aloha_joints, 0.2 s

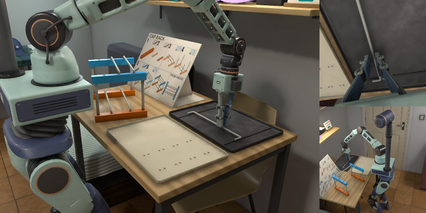R joints 32 62 23 77 -32 53 -85, 567 -188 38, -11 -4 -99, 99 -4 -11, 15. Torso joints 396. Base. Camera -189 -873 498, 52 77 -37, 83 -56 0
[0.550, 1.079, 0.410, 1.345, -0.554, 0.930, -1.486, 0.11, 0.396, 0.000, 0.000, 0.000]

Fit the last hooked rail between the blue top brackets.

[0.546, 1.098, 0.405, 1.330, -0.558, 0.921, -1.485, 0.11, 0.396, 0.000, 0.000, 0.000]
